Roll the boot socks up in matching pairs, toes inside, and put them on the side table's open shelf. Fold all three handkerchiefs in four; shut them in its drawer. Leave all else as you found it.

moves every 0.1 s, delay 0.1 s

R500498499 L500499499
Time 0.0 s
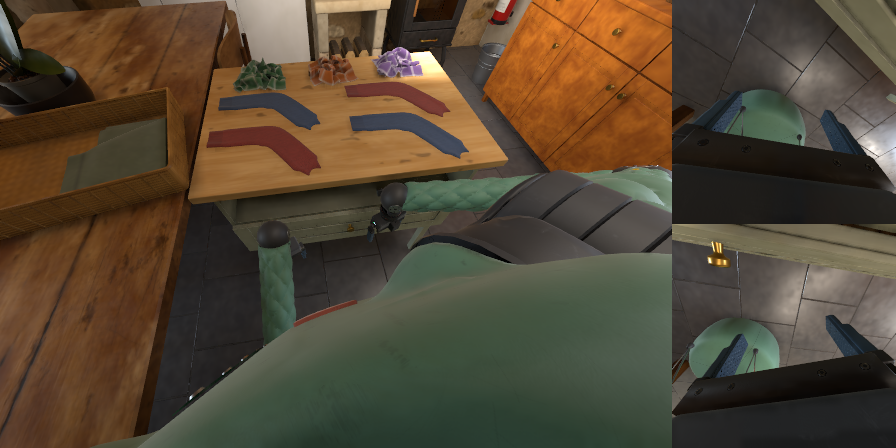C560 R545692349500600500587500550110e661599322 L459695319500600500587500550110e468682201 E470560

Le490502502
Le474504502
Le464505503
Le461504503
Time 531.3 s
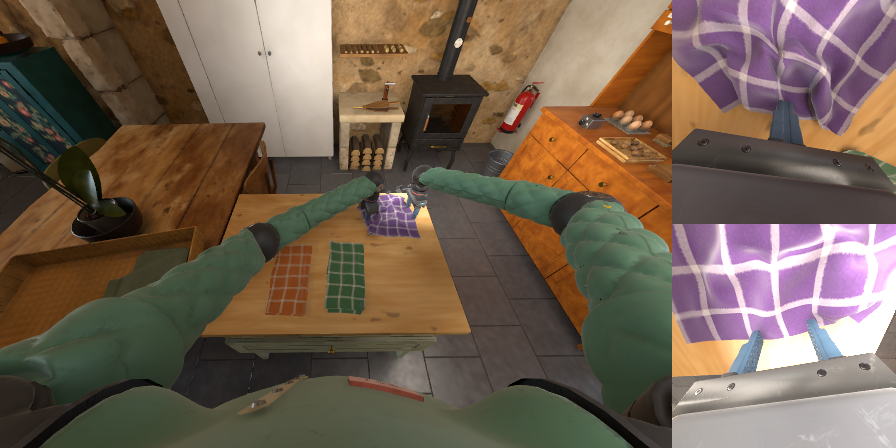C551 R591706434501600499484501599062e640597329 L538706424500600500520500402000e445633338 E500550

R499502498 L500502499
R499502498 L499502498
R499502499 L499502498
R499498499 L499498499
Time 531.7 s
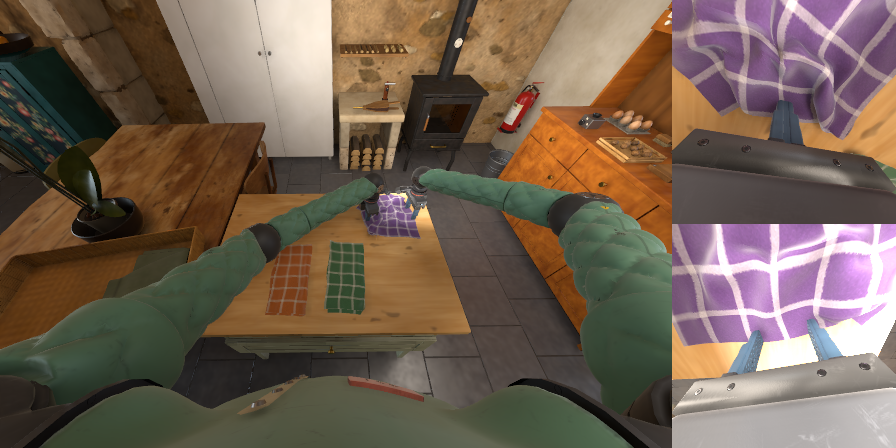C551 R591707434500600500484500599062e639598329 L538707424500600500520500402000e446633337 E500550

hold
hold
hold
hold
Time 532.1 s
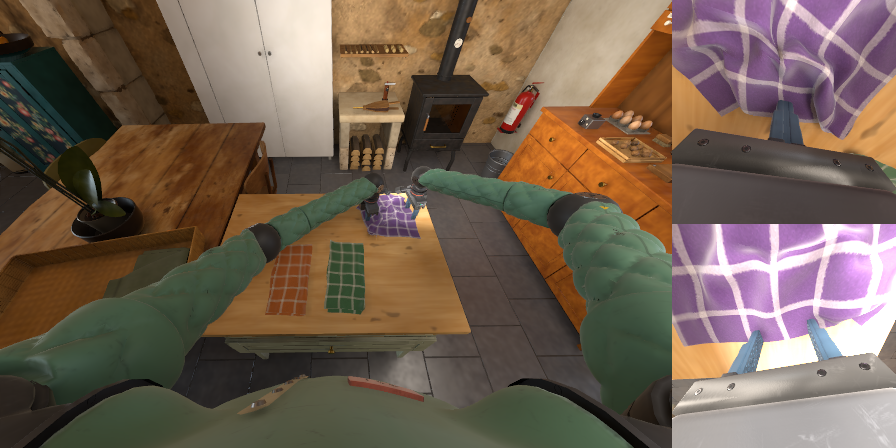C551 R590707434500600500484500599062e639598329 L538707424500600500520500402000e446633337 E500550

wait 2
L499499499
R499499499 L499500499
L499501498
L498501499
R500500499 L496501500
L494500501500501500500
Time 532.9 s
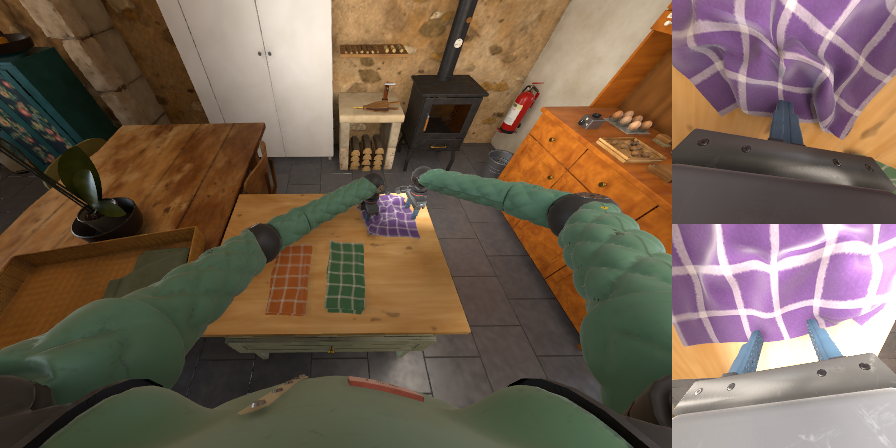C551 R591707434501600500484500599062e639598329 L538707424500600500520500402000e446633338 E500550

L491501502500503500500
R499500498 L489501503500503500500
L488501503500503500500
L488500503500503500500
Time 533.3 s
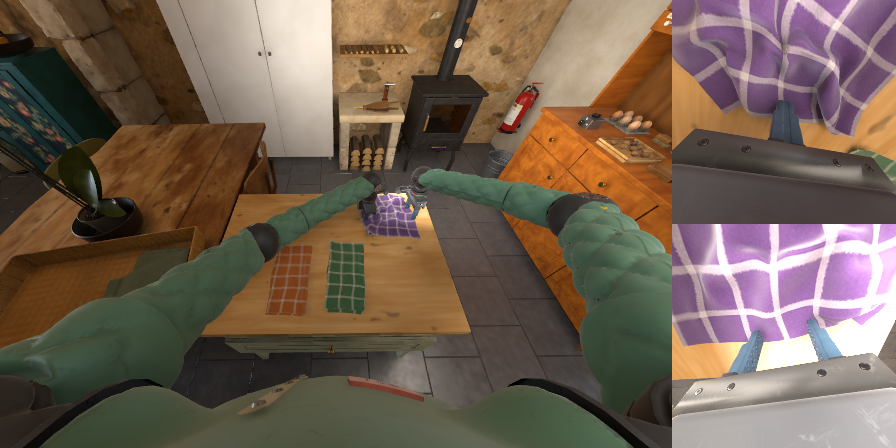C551 R591707434500600500484500599062e639598329 L535707426500600500516500401000e444633338 E500550

L488500503500503500500
L488500504500503500500
L488500504500503500500
L488500503500503500500
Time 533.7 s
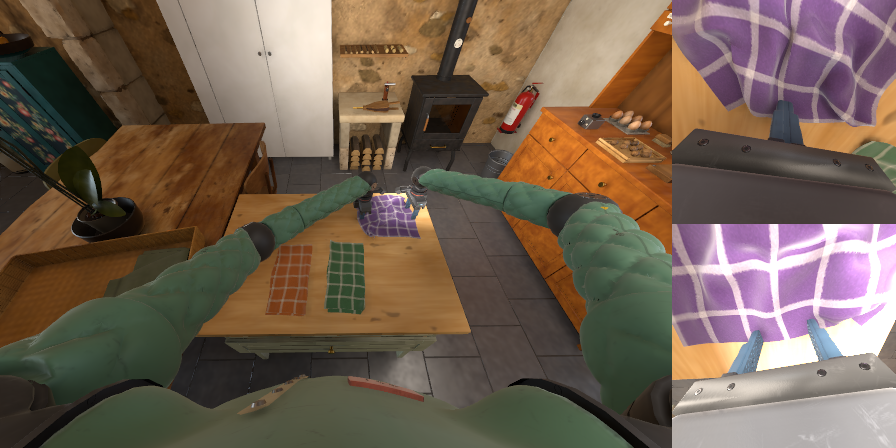C551 R591707434500600500484500599062e639598329 L531707427500600500512500401000e442633338 E500550

L488500503500503500500
R499499498 L489500503500503500500
L490500503500502500500
L492500501500502500500
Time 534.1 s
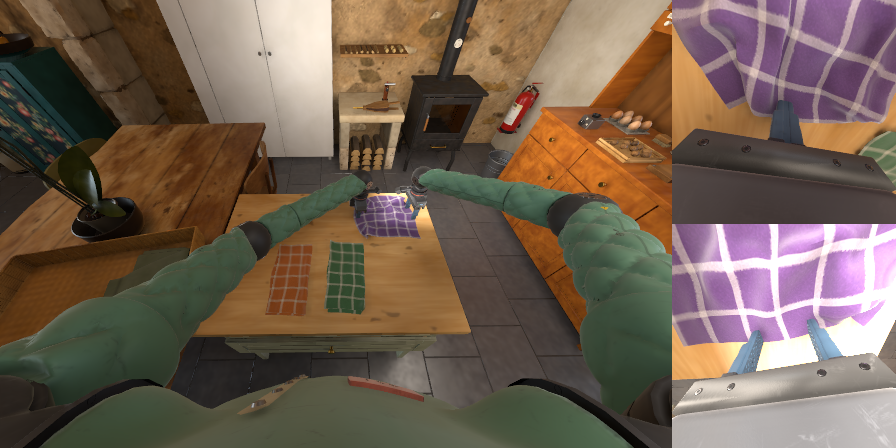C551 R591707434500600500484500599062e639598329 L527707429500600500508500400000e439632339 E500550

L496500500
hold
R500500499
hold
hold
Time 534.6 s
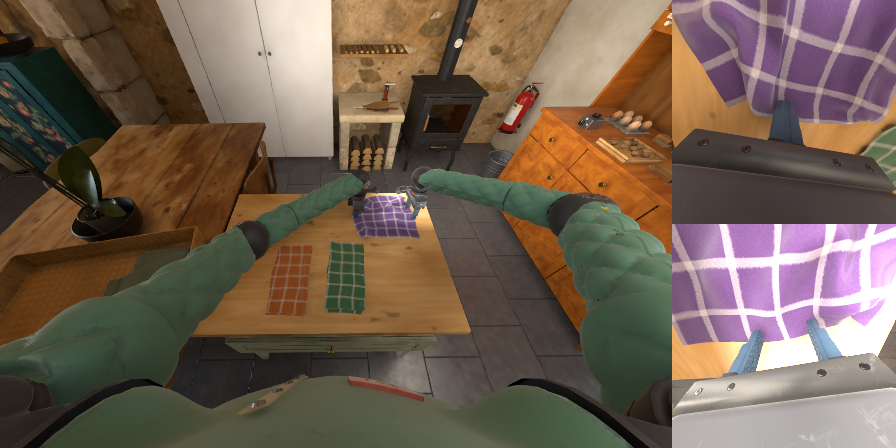C551 R591707434500600500484500599062e639598329 L526707430500600500506499400000e438632339 E500550

L498495499
L498489499500500500510
L499483499
L499480499500500500536
L497484499500502500500
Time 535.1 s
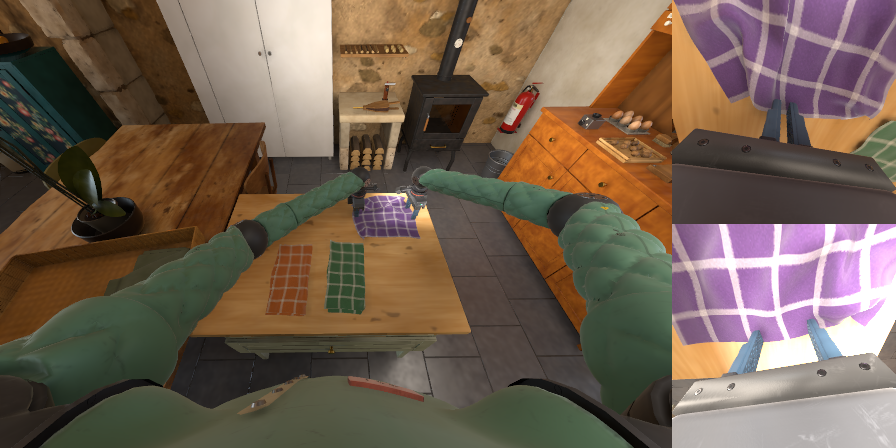C551 R591707434500600500484500599062e639598329 L525704430500600500506500400010e437631339 E500550

L496490500501506500529
L497495500501506500500
hold
L500500499
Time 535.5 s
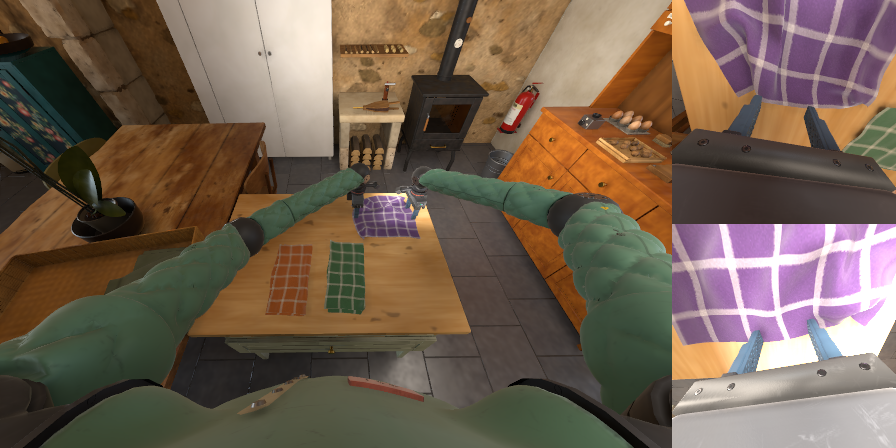C551 R591707434500600500484500599062e639598329 L524700430500600500499500400060e435630340 E500550

L500502498
L499506498
L499510499
L499511499
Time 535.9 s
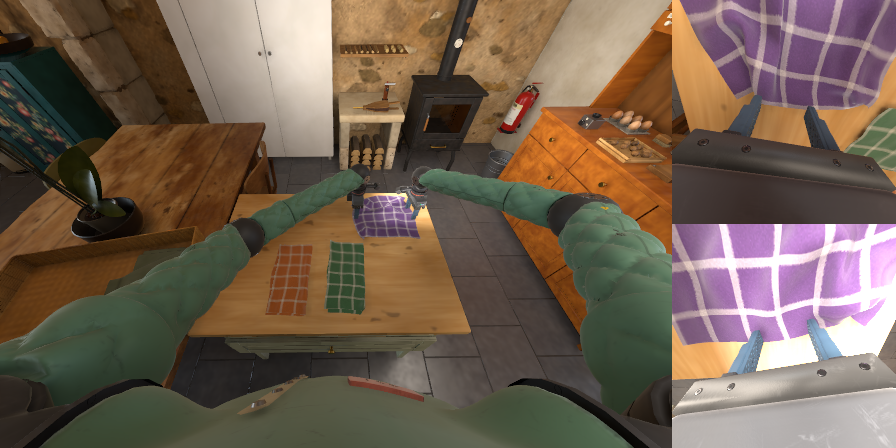C551 R591707434500600500483500599062e639598329 L524701430500600500499500400060e435630340 E500550

L499511499
L499507499
hold
hold
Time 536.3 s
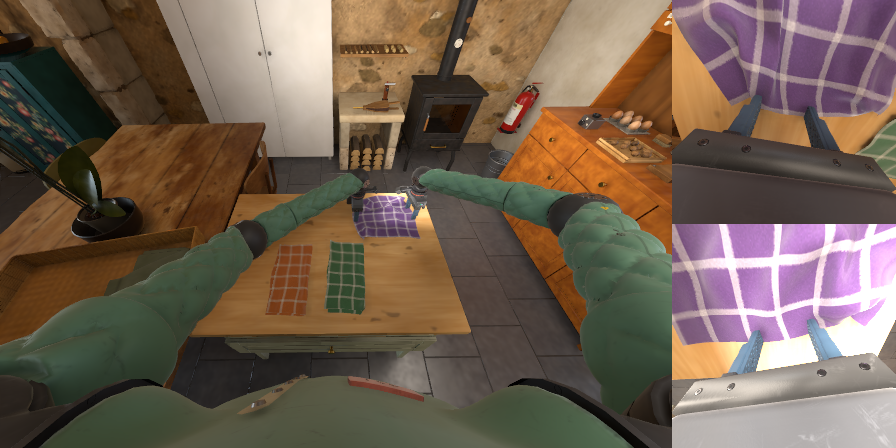C551 R591707434500600500483500599062e639598329 L525706430500600500499500400060e437632339 E500550

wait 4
L499499499
L499500499
L499501499
L499502499
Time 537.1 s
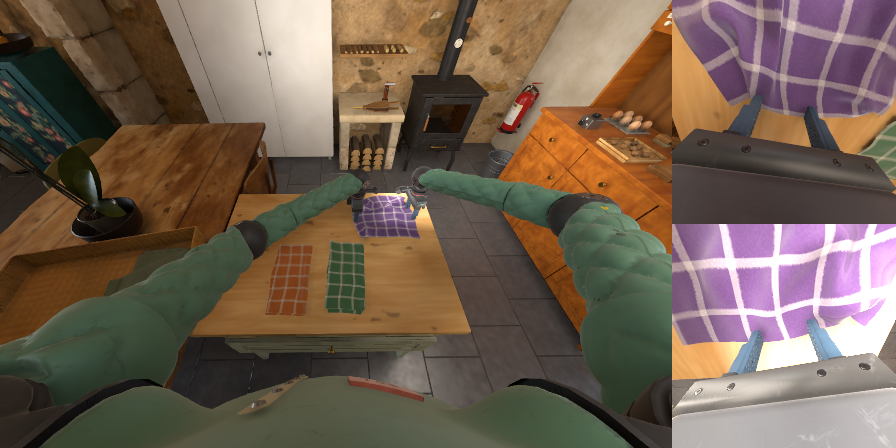C551 R591707434500600500483500599062e639598329 L524707430500600500499500400060e437632339 E500550

L499502499
R499498499 L499498498
hold
hold
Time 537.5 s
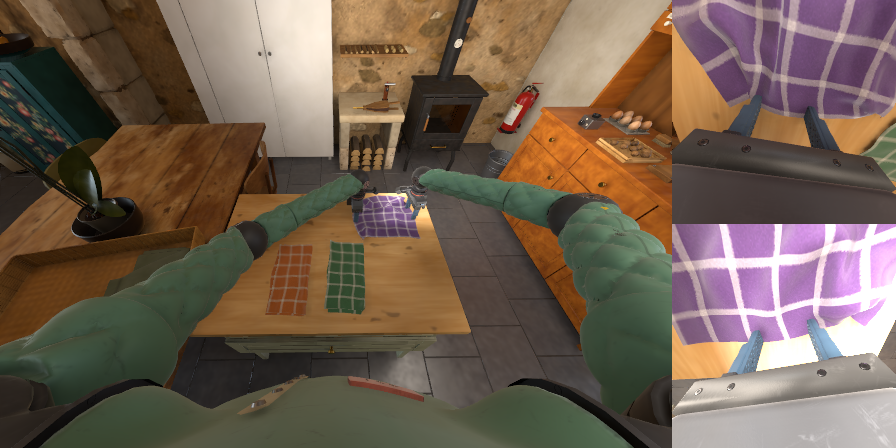C551 R591707434500600500484500599062e639598329 L524707430500600501499501400060e437632339 E500550

L499498499
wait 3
R499499498 L499499499
R499500498500500500490 L499501499500500500490
R499500499500500500490 L499502499500500500490
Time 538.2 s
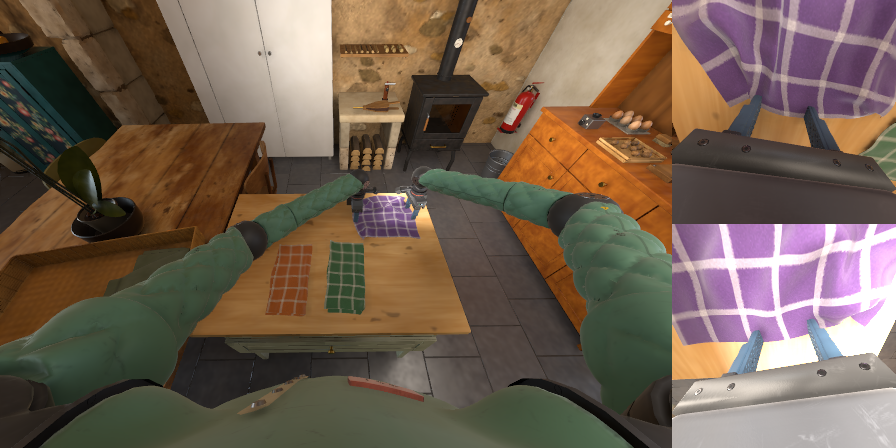C551 R591707434500600500484500599062e639598329 L524707430500600501499501400056e437632339 E500550

R499500499500500500490 L499502499500500500497
R499501499500500500496
R500501499500500500496 L499502498499500500494
hold
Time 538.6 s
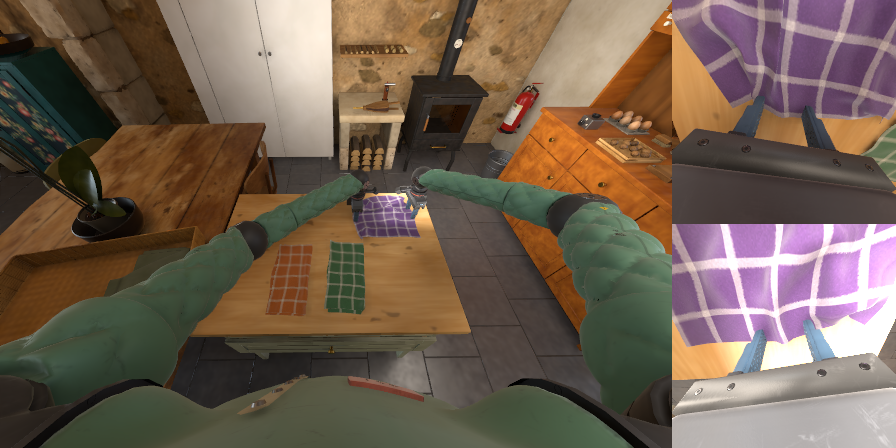C551 R591707434500600500484500599054e639598329 L525707431500600501499501400053e437632339 E500550

hold
R499502498 L499501498
R499501498500500500493 L499501498499500500494
hold
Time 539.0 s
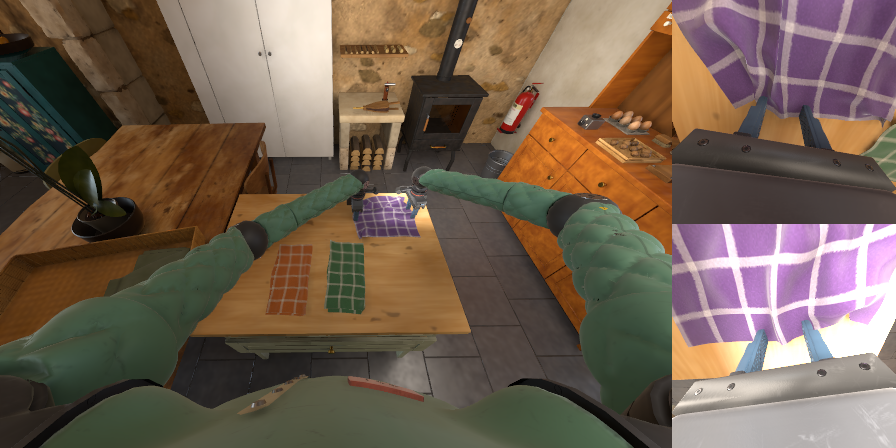C551 R591707434500600500484500599042e639598329 L525707431500600501499501400040e437632339 E500550

R499501498500500500493 L499502498499500500494
hold
R499501499500500499494 L499501498500500500494
hold
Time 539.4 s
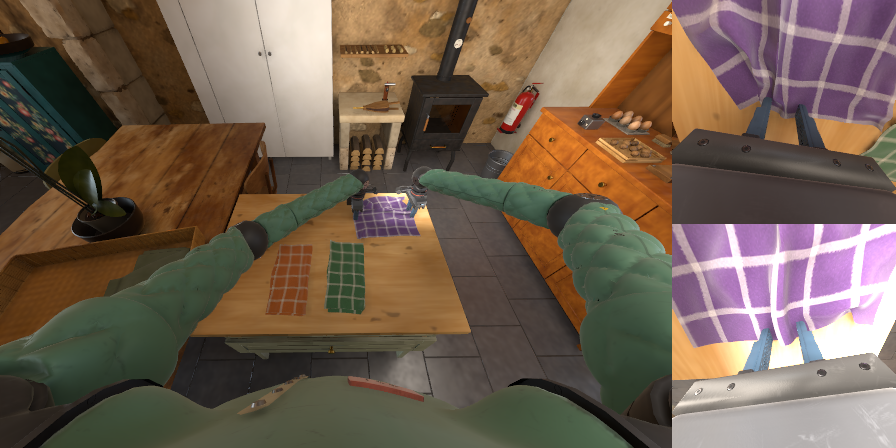C551 R591707434500600500484500599029e639598329 L525707431500600501500501400029e437632339 E500550

R499501498500500500494 L498502498499500500493
hold
R500500498500500500493 L499501498499500501494
R500501498
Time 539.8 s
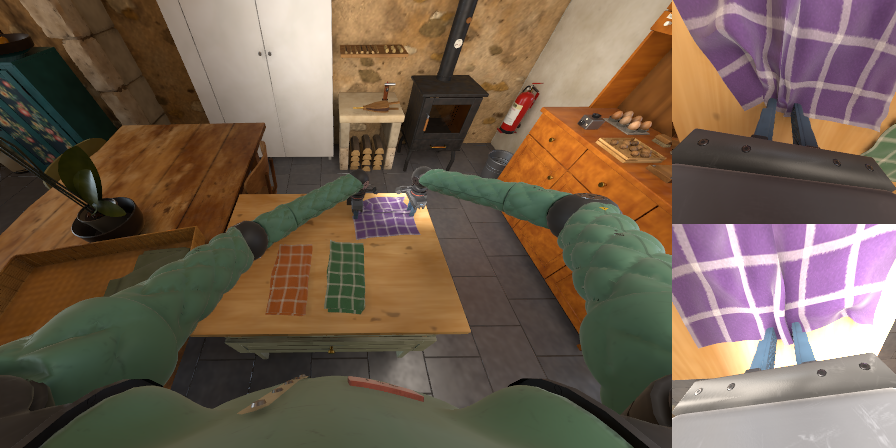C551 R591707434500600500484500599016e639598329 L525707431500600501500501400016e437632339 E500550

R499501499500500500494 L499502498500500500494
hold
R499501498500500499495 L498501498499500500496
hold
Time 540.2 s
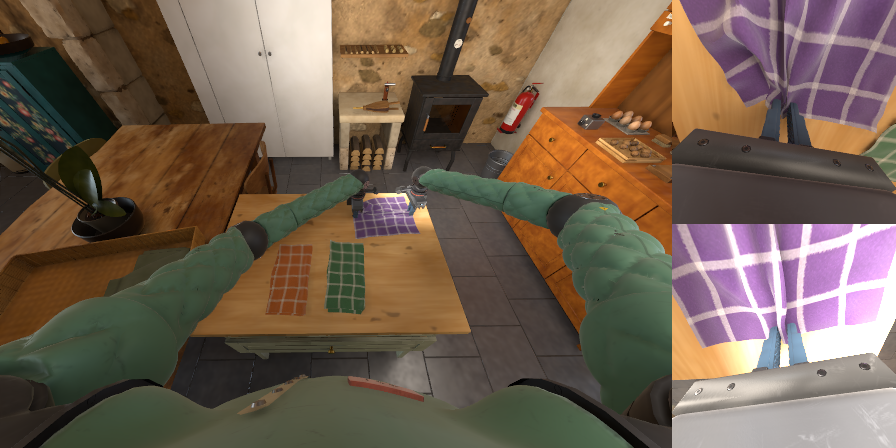C551 R591707435500600500484500599008e639598329 L525707430500600500500500400004e437632339 E500550

R500501498500500500500 L499502499500500500495
hold
hold
L498501499
hold
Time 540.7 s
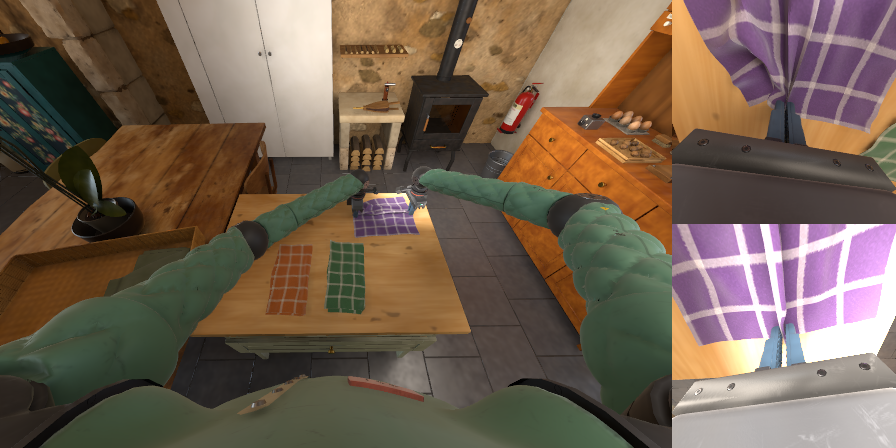C551 R591707435500600500484500599007e639598329 L525707431500600500499500400002e437632339 E500550

hold
R499501498
hold
L499502498
hold
L499501499
R500501498
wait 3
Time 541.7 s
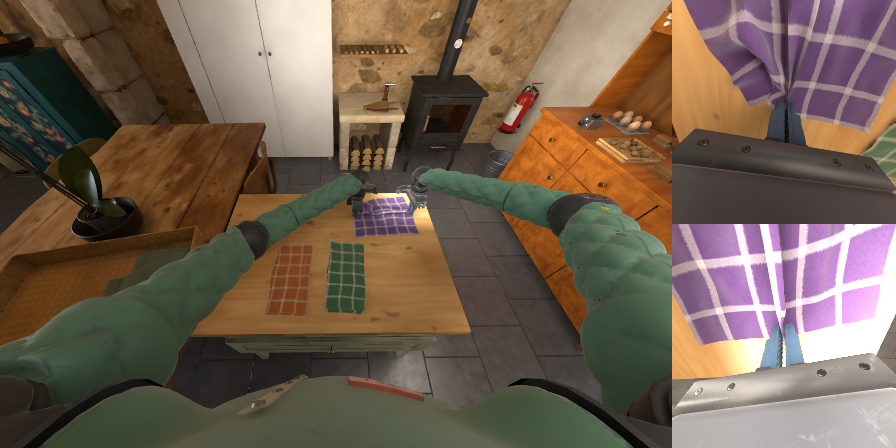C551 R591707434500600500484500599006e640598329 L525707431500600500500500400002e438632339 E500550

hold
L499502498
hold
R500501498
L499501499
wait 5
L499502498
hold
R500501498500500500490
L499501499
hold
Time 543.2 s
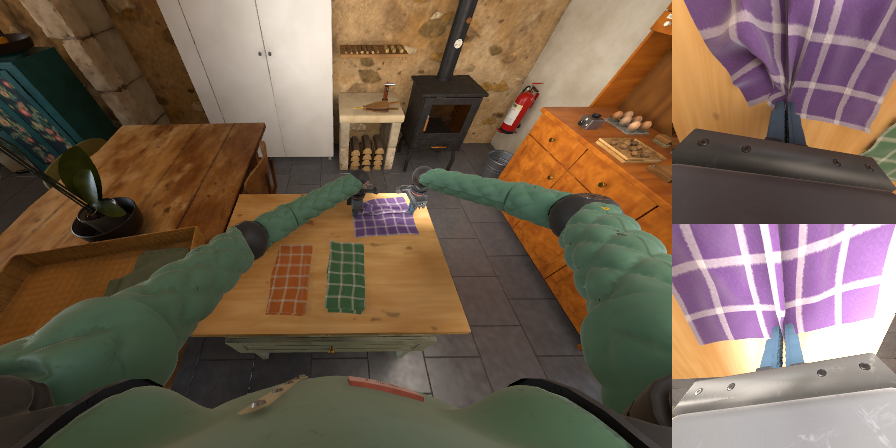C551 R591707434500600500484500599006e640598329 L525707430500600500500500400002e438632339 E500550

hold
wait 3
R500498498499501499500 L499498498
R500493498499502499500 L498493497500499500500
R499484497500503500500 L498483497500498500500
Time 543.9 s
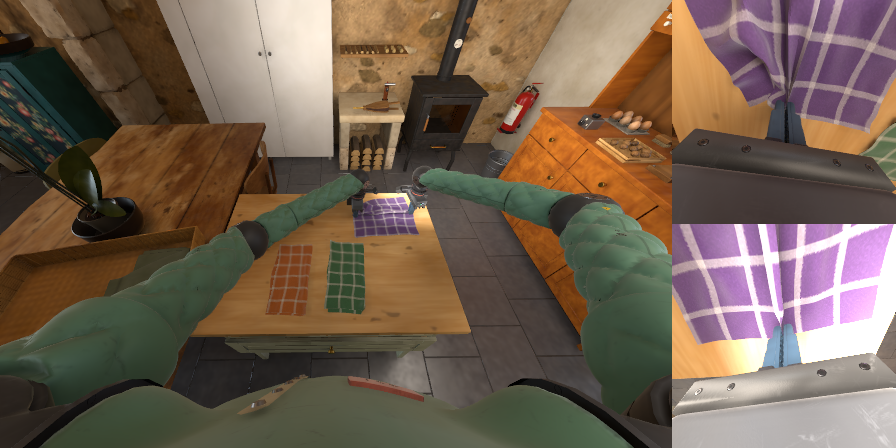C551 R591706434501600500485500599002e640597329 L525707430500600500500500400002e437632339 E500550

R499474495500505500500 L499473496500497500500
R499466493500505500500 L499466493500497500500
R499463491500505500500 L499463490500497500500
R500462490e507487499 L499462489
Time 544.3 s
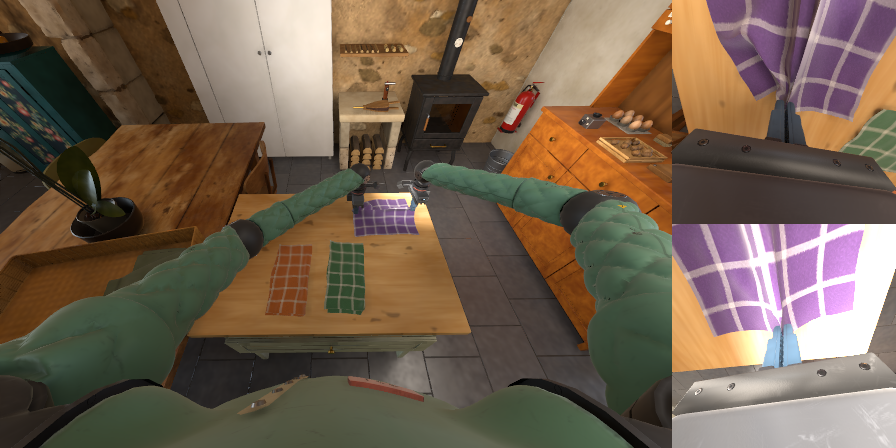C551 R590695432500600500491500600002e646592325 L524696428500600501504501400002e431630339 E500550

R500463489499502500500e506486500 L499463489499499500500
R500464488e507487498 L499464488
R499467485499501500500e508489496 L500466487
R501469482500503500500 L502469487500502500500
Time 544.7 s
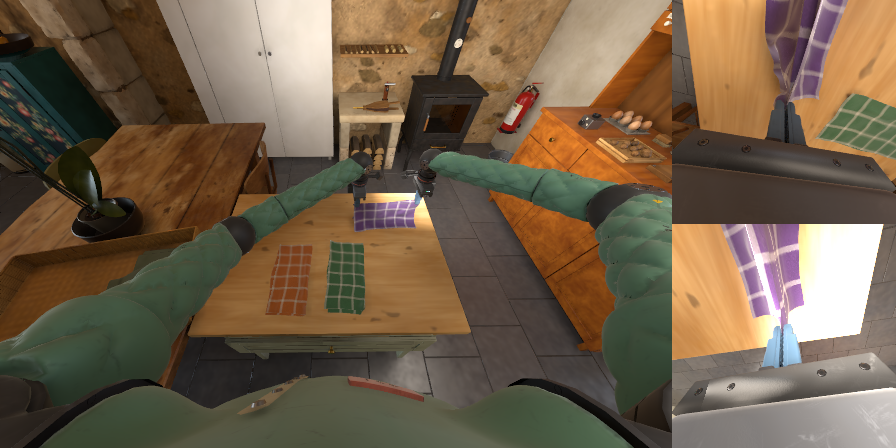C551 R591682428500600500494500600002e651586323 L524682424500600500505500400002e428629340 E500550

R502475478500504500500 L504475487500504500500
R504481474499506500500 L507482487500506500500
R504486470499508500500 L510487487500508500500
R505492466500510500500 L512493487499510500500
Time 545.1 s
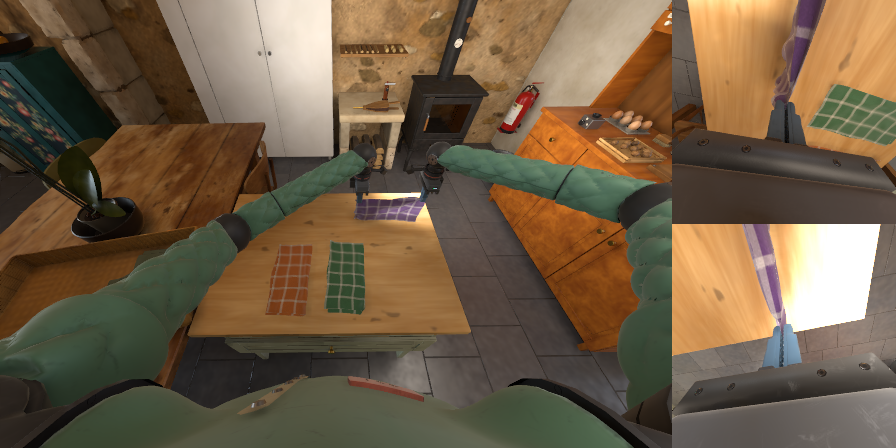C551 R592671419500600500500500600002e659581317 L526671419500600501500501400002e425627341 E500550

R506496464500511500500e515498482 L513496488499511500500
R507498462499512500500e514497483 L514498488500512500500
R506497462499512500500 L514498488500512500500
R506498461500512500500 L514498487500512500500
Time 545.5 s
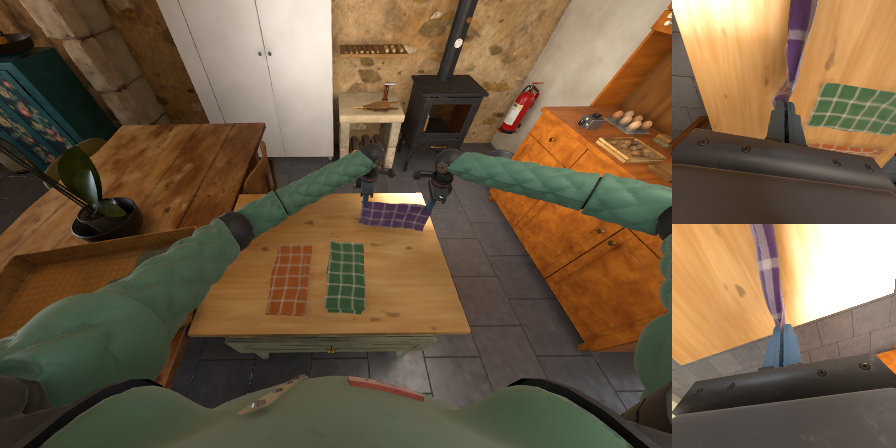C551 R595669404500600500516500599002e668578307 L532670414500600500484500401002e427626342 E500550

R506497462500512500500 L513497488500512499500
R507498461499512500500 L514498488500512499500
R507498462499512500500 L514498488500512500500
R507498463500511500500 L514498488500512500500
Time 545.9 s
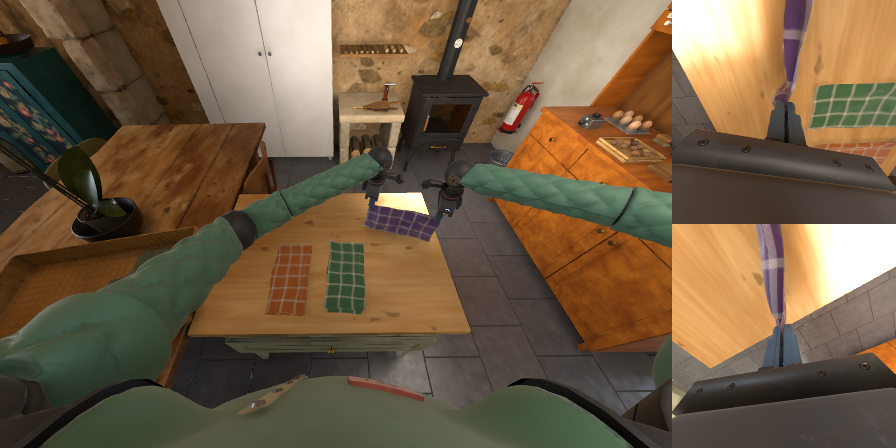C551 R598669386501600500536500593002e677577292 L539670409500600500464500407002e431625343 E500550

R506498463500511500500 L514498488500512500500
R505497463499512500500e511494480 L514498488500512500500
R504497462499513500500 L515498488500512500500
R503498464500513500500 L517498488500513500500
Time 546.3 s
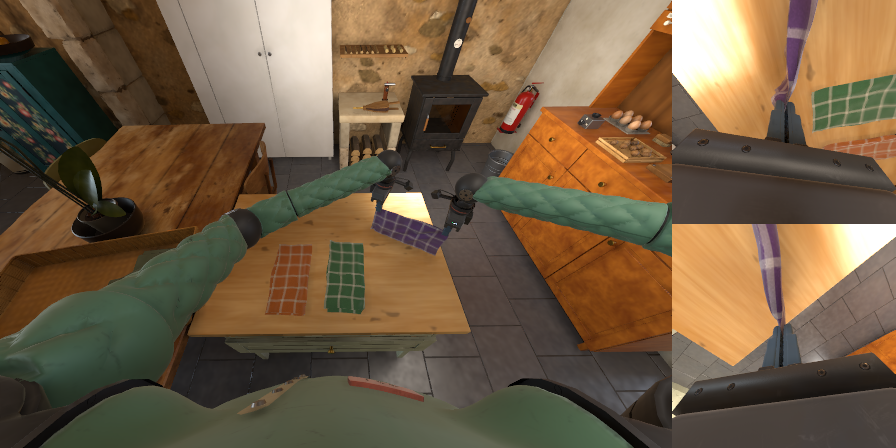C551 R601669373501600500550500587002e682575284 L545669404500600500450500413002e433625344 E500550

R501499465500514500500 L519498488500514500500
R498498467500515500500 L521498488500515499500
R495498469499516500500 L523499488500516499500
R493499471499516500500 L525499488500516500500
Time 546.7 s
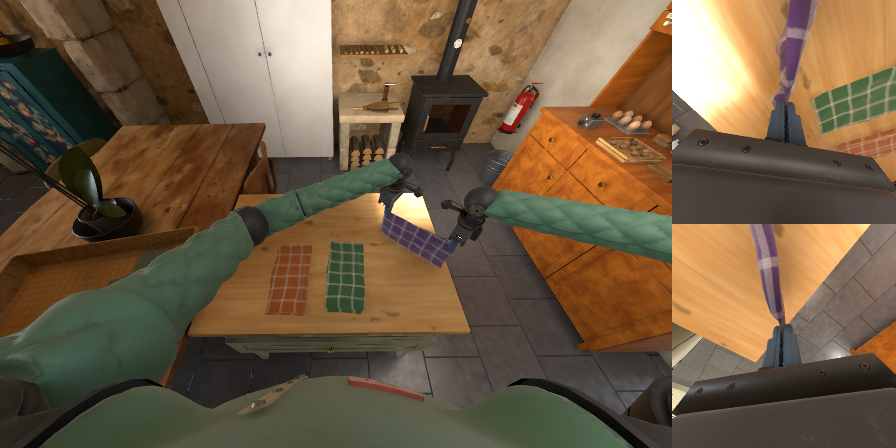C551 R601668358501600500567500574002e686573274 L553669400500600500433500426002e438623345 E500550

R493499471500517500500 L526499488500517500500
R492499471500517500500 L526498489500517500500
R492499470500517500500 L526499488500517500500
R491499471500517500500 L526498488500517499500
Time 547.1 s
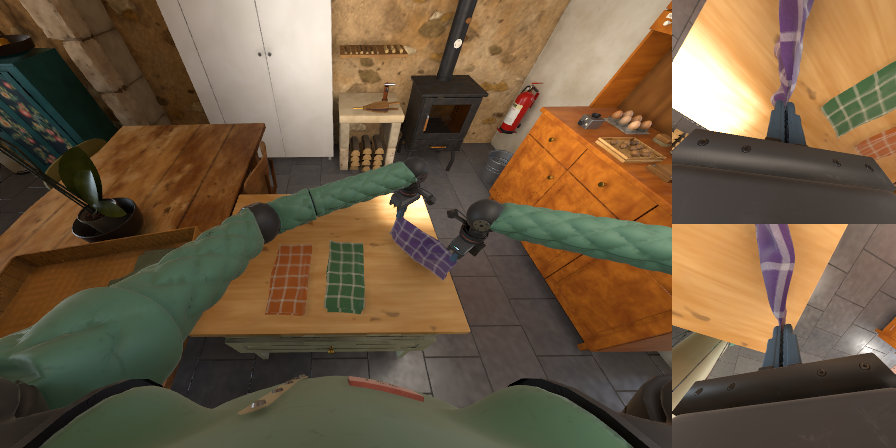C551 R599669346501600500583500555002e688572268 L564670395499600500417499445002e447621347 E500550

R491499470500517500500 L526499488500517499500
R492498471500517500500e503496492 L526498488501517500500
R492499472500517500500 L525498488501517500500e529489502
R492499472499517500500 L526499488500517500500
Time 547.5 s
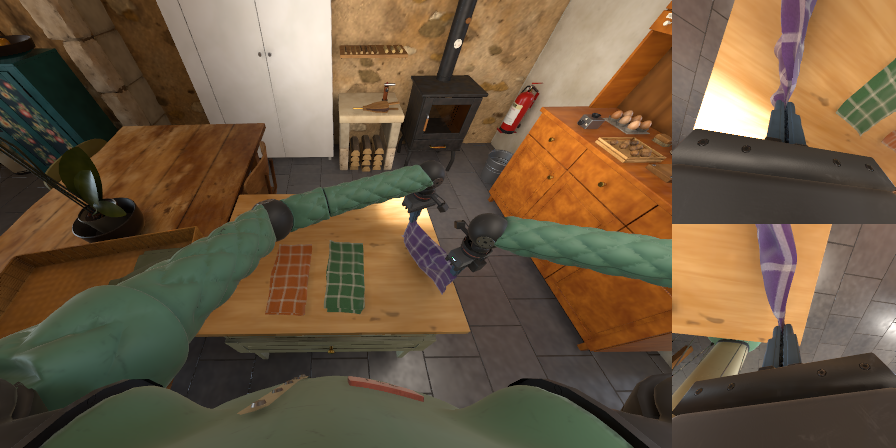C551 R595669334501600500595499533002e689571263 L576670391500600500405500467002e456618347 E500550

R492499472499516500500 L525499489500516499500
R493499474500515500500 L523498489500515499500
R493499478500513500500 L518498491500513500500
R495498484500509500500 L513498494500509500500
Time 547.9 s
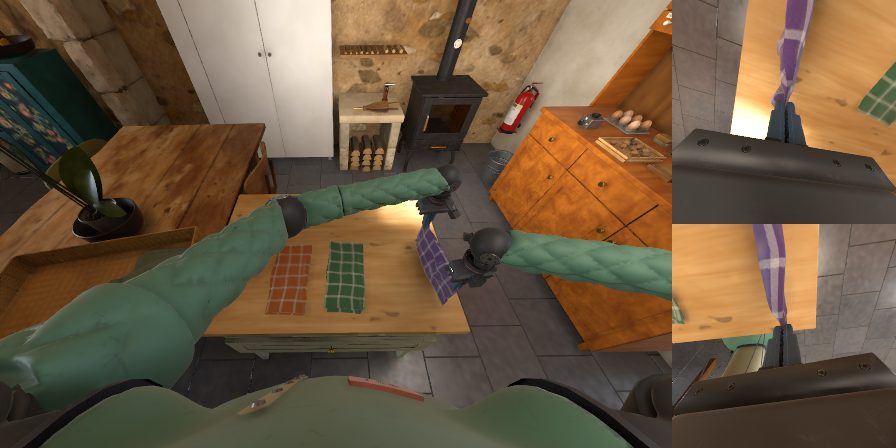C551 R592669321501600499600499507002e690570258 L588670386500600500400500494002e467614347 E500550

R496499489500505500500 L508499496500506500500
hold
R498499498500501500500
R499498499
